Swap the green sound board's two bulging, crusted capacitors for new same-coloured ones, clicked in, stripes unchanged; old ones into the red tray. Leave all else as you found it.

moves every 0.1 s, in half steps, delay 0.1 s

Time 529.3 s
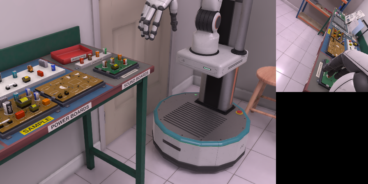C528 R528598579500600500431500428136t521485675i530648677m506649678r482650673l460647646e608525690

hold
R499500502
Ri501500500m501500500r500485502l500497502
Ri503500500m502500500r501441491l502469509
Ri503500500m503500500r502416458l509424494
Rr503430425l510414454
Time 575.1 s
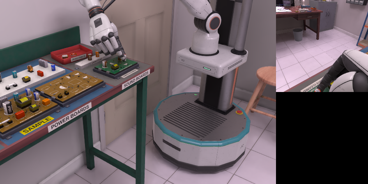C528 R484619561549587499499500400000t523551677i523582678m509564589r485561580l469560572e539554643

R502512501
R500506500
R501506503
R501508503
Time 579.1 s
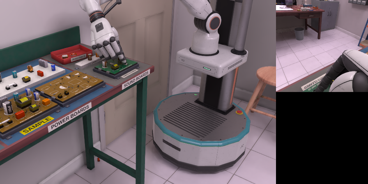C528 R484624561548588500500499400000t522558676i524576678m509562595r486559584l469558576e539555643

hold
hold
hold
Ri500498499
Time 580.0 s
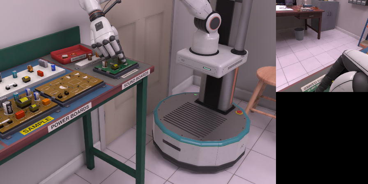C528 R484622561548588500500499400000t522558676i524576678m509562596r486559586l469557578e539555643

R493452510500520509500
R486462513502536517500
R482472517503548524500t500496500i500504500m500500502r500499502l500500502
R479480518505554530500t499484501i498515501m500500503r500500503
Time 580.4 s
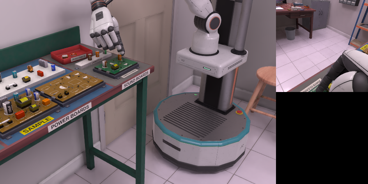C528 R482613562542590494487500401000t522558675i524576678m509562596r486559586l470557578e546546648

R480488517509556530500t499478501i497524501m500500503r499501505l500500504
R480492512514556530500t500495500i499504500m500500503r499500503
R481494510515552528500t500499500i499501500m500500503r500500503
R485494508515544524500t500497500i499502499m500500503r500499502l500499502
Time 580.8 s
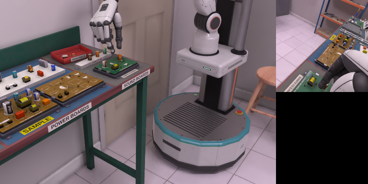C528 R476610565520597488448500415016t521541676i522594679m509562600r486559590l469557582e565533656

R486494504516540522500t500488500i499512499m500500503r500499502
R489494503515534519500t500484500i499516500m500500503l501499502
R492496502512526515500t501487500i500514500r500499502
R495498502508516511500t500492500r500499501
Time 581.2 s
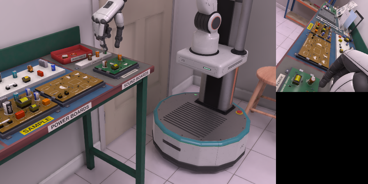C528 R472610566503600495425499434027t521533676i521601678m509562604r486558593l469556584e573529657

R497498501503508506500
hold
hold
Ri500499500
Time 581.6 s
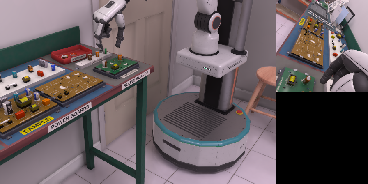C528 R471610567498600498420497441039t521525676i521609678m509562605r486557594l470555585e575529656

hold
Rt500496501i501505501m500499506
Rt500483502i504518502m498504529
Rt500472502i508531501m498534560
Rt501470499i508531498m500567561
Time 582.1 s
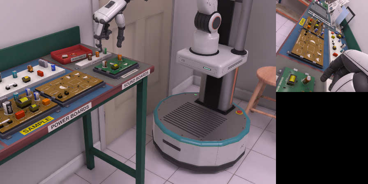C528 R471610567498600498420497440056t521515678i524622680m507562625r486557594l470555585e575529656

Rt501477497i507519497m502579539
Rt500486497i505509498
Rt500493498m501525501
hold
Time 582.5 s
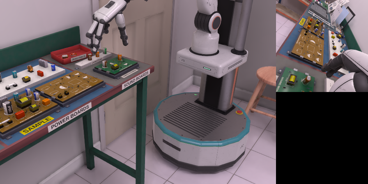C528 R471610567498600498420498440136t521485675i533647677m509646678r486557594l470555585e575529656

Rt500503501i500497501m500497500
R499498502500504500500t500509502i500491501m500490500
R495498504500510500500t500514501i500488500m500488500
R491500504500520500500t500513500i500491499m500489499
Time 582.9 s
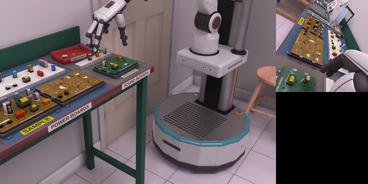C528 R470610567498600498418498443123t522494677i533637679m509639678r486557594l470555585e574529656

R486502504500530500500t500510499i500492499m500488500
R482502504500540500500t500510500i500489500m500488500
R478502507502544501500t500513500i500487500m500488500
R477502506501548503500t500513500i500488500m500488500
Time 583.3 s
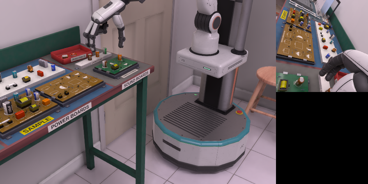C528 R466610568498600499405498468095t522508677i533624678m509624678r486557594l470555585e573531653

R477502506501548503500t500511500i500488500m500488500
R477502506502546501500t500510500i500488500m500488500
R477502506502546501500t500510500i500488500m500488500
R477502506502548501500t500509500i500488500m500488500
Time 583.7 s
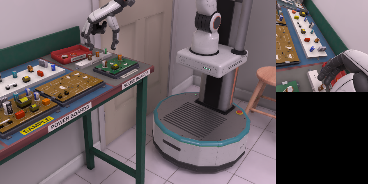C528 R461611569498600499400498499069t522520677i533611678m509610678r486557594l470555585e570533648

R478502507502548501500t500509500i500488500m500488500
R478504507503546499500t500509500i500488500m500488500
R477504506503546499500t500510500i500489500m500489500
R475504505502548501500t500510500i500495500m500495500
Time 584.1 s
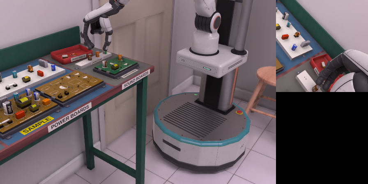C528 R455612570498600500408498538039t522533677i533594678m509593678r486557594l470555585e561542637

R477504506502548501500t500510500i500496500m500497500
R477504506503546499500t500502499m500497499r500500499l500500499
R478504507501544498500t499500500m500499500r500500501l501500500
R483506507501536498500t500499500r500500501
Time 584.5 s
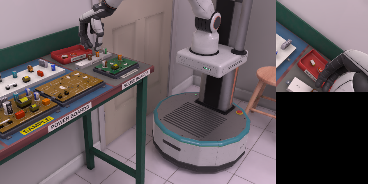C528 R451612571498600501424497565028t522540676i533590678m509589677r486557593l470555584e554551629

R488508505501526498500t500505500i500498500m500499500r500500499l500500499
R494512503501514498500t500502500i501500500m500500501r500500499l500500501
R498516504500506500500t500501500i500499500m500499500l500500501
R501510503t500501500i500501500m500501500r500500501l500500501
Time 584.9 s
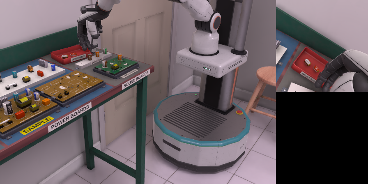C528 R448615572498600502436498577025t522543676i534589678m509589678r486557593l470555584e547563622

Rt500501500
hold
hold
R499506506
R498516512
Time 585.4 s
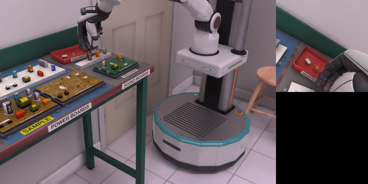C528 R448616572498600502436498577025t522543676i534590678m509590678r486557594l469555585e547563623

R498522512
R500522509
R500518504
R501516503
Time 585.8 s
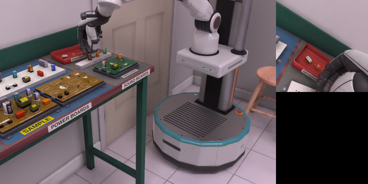C528 R448621574498600502436498577025t522543676i534590678m509590678r486557594l469555585e547561624

hold
R501502503
hold
Rt500504500i500495500m500495500
hold
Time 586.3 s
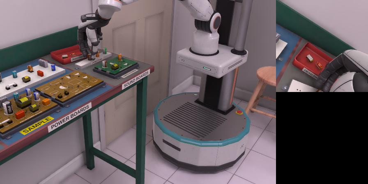C528 R448623574498600502436498577025t522543676i534590678m509590678r486557594l469555585e548561624

Rt500504500i500495500m500495500
Rt499504500i500494500m500495500
Ri500495500m500495500
Rt500504500i500494500m500495500
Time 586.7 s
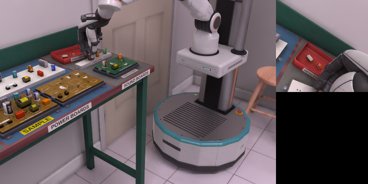C528 R448623574498600502436498577014t522548676i534583678m509584678r486557594l469555585e548561624

Rt500499500i500494500m500499500
Rt500502499i499498499m500499499r500500499l501500499
Rt501505498i499498498m500498498r500501496l501501496
Rt501505499i499500499m500499499r500500496
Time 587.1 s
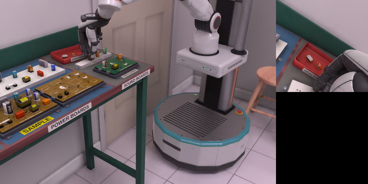C528 R448623574498600502436498577010t521548677i534578679m509581678r486557594l469555585e548561624

Rr500500496l501500496
Rr500501496l500501497
Rt500503499l500501497
hold
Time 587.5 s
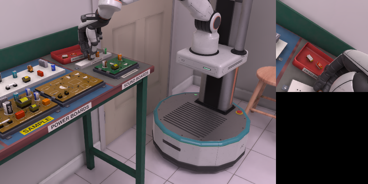C528 R448623574498600502436498577010t521550676i534580678m509581678r486557588l470556580e548561624

hold
R502490501r500501499
R502480501
R502464501l501500499
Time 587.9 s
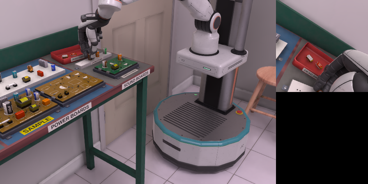C528 R448622574498600502436498577010t521550676i534580678m509581678r486558586l469557578e548561624

R502456501503498499500r499500499
R505458498503480499500
R511468497500458500500t500504499i500497499m500498499l500500499
R518480496498442499500r500501499
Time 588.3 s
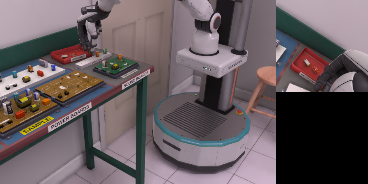C528 R448614574499600503431497573010t521550676i534580678m509581678r486559585l470557577e549560625

R522492493497436501500t500505499m500497499r500501498l500501498
R520500492497436501500r500501497
R522498493497434501500l501501498
R522498493497434501500i499497499r500501498
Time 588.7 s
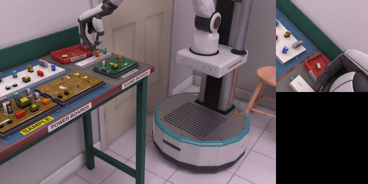C528 R452612572498600502406497535009t521550676i534580678m509581678r486559583l469558576e559543637

R520498492497434501500
R519498494497434501500
R518498496496436500500
R519498494496438500500
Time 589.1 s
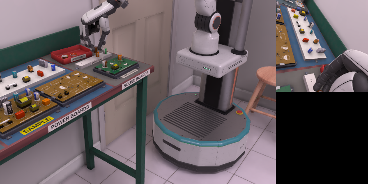C528 R456612570497600502402498480009t521550676i534580678m509581678r486560582l470559574e567534649

R516498495496442498500
R515498497496446498500
R514498496496450500500
R514498496498452499500
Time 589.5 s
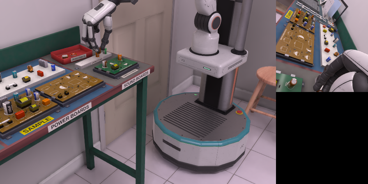C528 R459612568498600500417499445009t521550676i534579678m509581678r486560582l470559574e567533652

R514498496498452499500
R514498494496448498500
R514498494496444498500
R516500495497440496500
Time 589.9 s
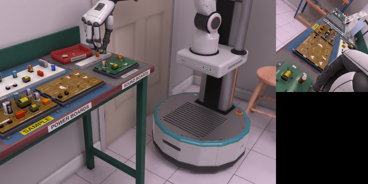C528 R462612567498600499443498418009t521550676i534579678m509581678r486560582l470559574e564534653

R517500493499438497500
R517500493499436497500
R518500491497434496500
R517500493497432496500
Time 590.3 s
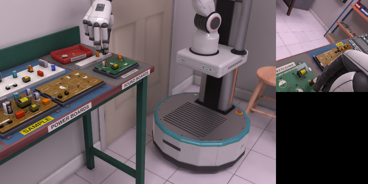C528 R465612565498600499486499401009t521550676i534579678m509581678r486560582l470559574e555539651

R520500492499432497500
R520500492500434496500
R518500491500438496500
R514504494502446496500
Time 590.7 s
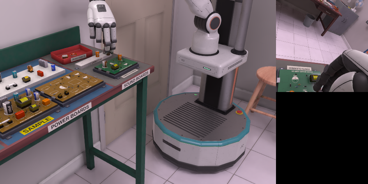C528 R469612563500600498536498407009t521550676i534579678m509581678r486560582l470559574e543550644

R514506496502456496500
R511514497502472496500
R507520499502488496500
R505514503501496498500
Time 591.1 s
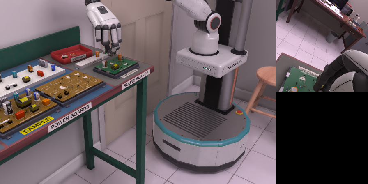C528 R472614561501600498564498424009t521550676i534579678m509581678r486560582l470559574e534566637

hold
R502498501501500498500
hold
hold
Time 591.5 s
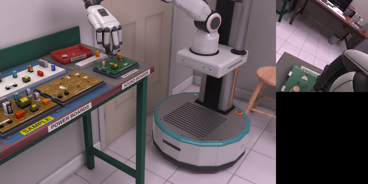C528 R472615561502600498565498424009t521550676i534579678m509581678r486560582l470559574e533566636

R506506506
R509514509
R509516509
R505516507499498502500
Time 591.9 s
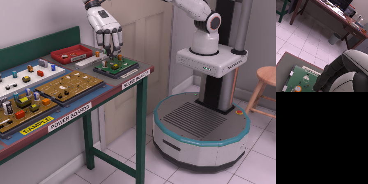C528 R473617562502600499565498424009t521550676i534579678m509581678r486560582l470559574e534565637

R504512505
R503508504
R501504503
R500504500
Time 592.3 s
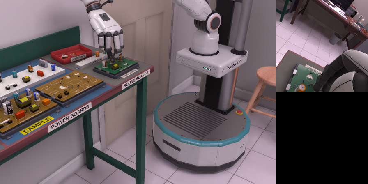C528 R473620563502600498566498425009t521550676i534579678m509581678r486560582l470558574e536562638

hold
R502502501
hold
hold
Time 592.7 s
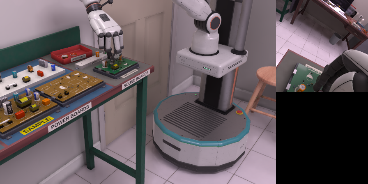C528 R473620563502600498566498425009t521550676i534579678m509581678r486560582l470558574e535562638

Rt501507498i499497499
Rt501513496i499494498m500495498
R501502503t501517494i498492497m499493497l500500499
R501504503t501516495r500501498
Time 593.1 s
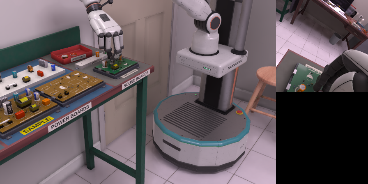C528 R473620563502600498566498425008t521550676i534579678m509581678r486560582l470559574e535562638

Rm499492497l500501498
R502506501i498491497
hold
R499506502
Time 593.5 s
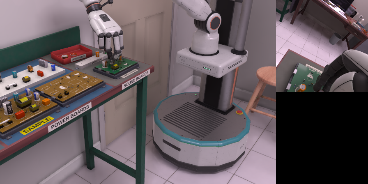C528 R473621563502600498566498425007t521551676i534579678m508580677r486561580l469559572e536562638

R499508502
hold
hold
hold
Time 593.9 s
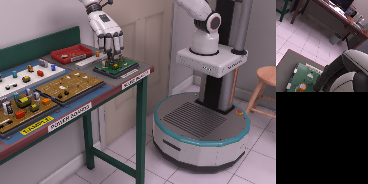C528 R473621563502600498566498425007t521551676i534579678m508580677r486561580l469560572e535562638

Rt502519494i498490496m500491496r499501499
R501508503t502520493i498489496
R501510503
hold
R502506501
hold
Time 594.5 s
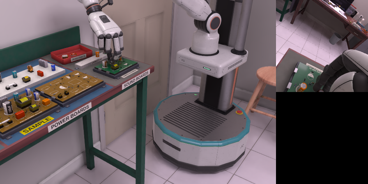C528 R473622563501600498566498425006t521552676i534578678m508580677r485561579l469560572e535562638

hold
R502502501t501510497i499495498m500495498
R502500501t500501500i500499500m500499500
Rt500499500i500501500m500501500
R501498503t500499500i500502500m500502500
R501490503t500498500i500502500m500502500
R502478501t500498500i500503500m500503500
R503460504500502500500t500494500i499508500m500506500r500497504l501497503
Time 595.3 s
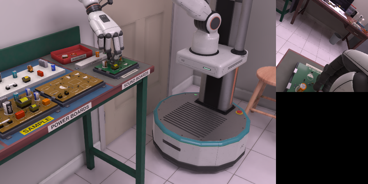C528 R473620563502600498566498425013t521548676i535581678m508583678r485561579l469560572e535562638

R503448506500506500500t500496500i499507500m500506500r500498504l500498504
R504458518500518500500r500497509l501497508
R507480529500530500500r500500506l501499505
R511494535500536500500t501500501r500499504
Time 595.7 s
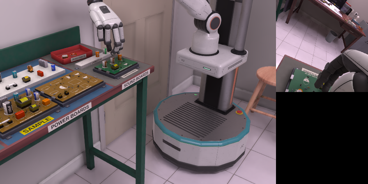C528 R474612566502600499555498417023t521545676i534588678m508589678r486558588l469556580e540554643

R512496538499542502500r500500503l501500502
R511496547499552502500r500500503l501500502
R514494555499558502500r500500503l500500502
R516496560499562502500r500500503l500500503
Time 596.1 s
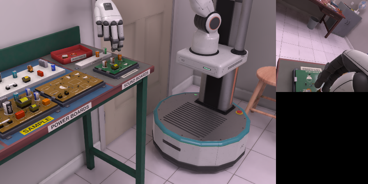C528 R476612576501600498521498402023t521545677i534588678m508589678r486558591l469556582e556538654

R515496562499564502500
R515496562499566502500r500499502
R516494563501568503500l501500501
R516494563501566503500
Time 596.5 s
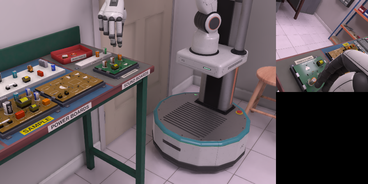C528 R479612587500600497478497403023t521545677i534588678m508589678r486557594l469556584e571529663

R516496560501564503500
R515496558502562501500
R515496553502558501500
R513496548504552502500
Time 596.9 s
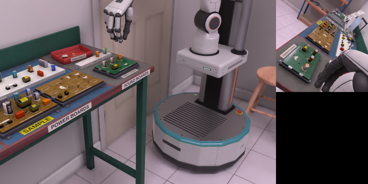C528 R483611601499600497431497428023t521545677i534588678m508589678r486557594l470556585e593524674

R511496544504548502500
R510498541504546502500
R511498544503548499500
R511498544503550499500
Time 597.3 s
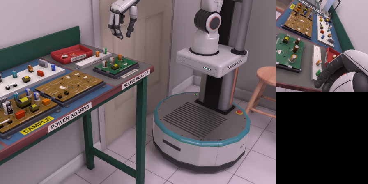C528 R485611611498600498409498458023t521545677i534588678m508589678r486557594l470556585e603524679

R510496546504550502500
R511496551504556500500
R510496553504558500500
R508496549504554500500
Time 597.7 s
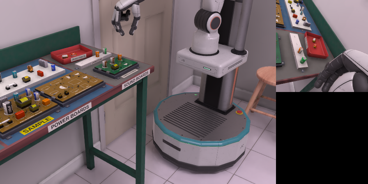C528 R488610620498600498400498493023t521545677i534588678m508589678r486557594l470556585e607524682

R507496542504544500500
R506498528504530500500
R503498515504518500500
R501498507503508499500
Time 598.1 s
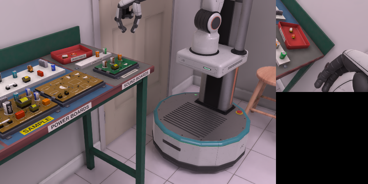C528 R489610628497600500403497523023t521545677i534588678m508589678r486557594l470556585e608525683

hold
hold
hold
R500500500
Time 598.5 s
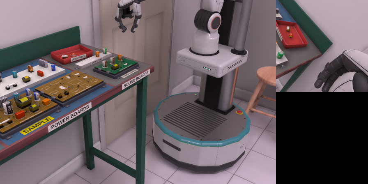C528 R489610628497600501403497523023t521545677i534588678m508589678r486557594l470556585e608525683

R498500499
hold
R500500500
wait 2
R503508506t500498500i500501500m501501500
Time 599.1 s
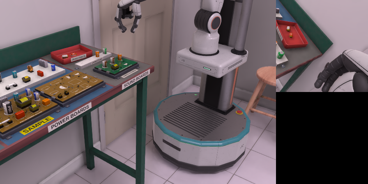C528 R489610628497600501403497523023t521545677i534588678m508589678r486557594l470556585e607525682

R506520514t500493500i500507500m501506500
R511538526t500488500i500512500m500512500
R514554537t500484500i500516500m500516500
R519572549t500483500i500517500m500517500
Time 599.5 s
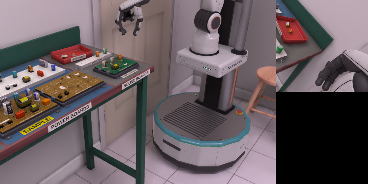C528 R491616632497600501403497523041t521536677i534598678m509598678r486557594l470556585e609525683

R521580554t500482500i500517500m500517500
R522576552t500482500i500517500m500517500
R518560543t500482500i500517500m500517500
R514544530t500482500i500517500m500517500
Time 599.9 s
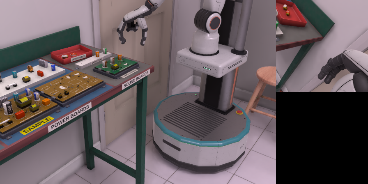C528 R495632643497600500403497523086t521513677i534620678m509620678r486557594l470556585e613525684

R507526517t500482499i500514500m500517500
R502510508t501487500i500517500m500517500
Rt500486498i500515499m500515500
hold
